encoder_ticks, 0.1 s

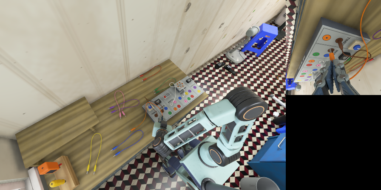R joints 14 23 75 131 116 -81 -33, 370 118 144, 47 -53 -71, 75 66 1, 2. Torso joints 309. Base. Camera 248 396 952, 36 -30 -88, -58 -81 4
2205,2314,2897,3543,3363,1121,1672,2,309,0,0,2048

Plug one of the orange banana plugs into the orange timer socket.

2142,2377,2829,3571,3308,1127,1749,0,309,0,0,2048
